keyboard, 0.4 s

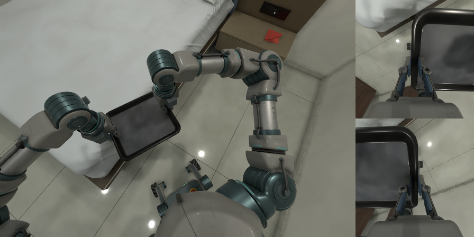R -37 496 237, 0 100 -1, 86 1 51, 15. L -232 498 125, 1 100 1, 87 -1 50, 16. Base. Camera 1371, 0 93 36, 100 -1 0

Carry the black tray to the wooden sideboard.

R> d1 w1 x7 L> d1 w1 x8 B -9 9 1.0
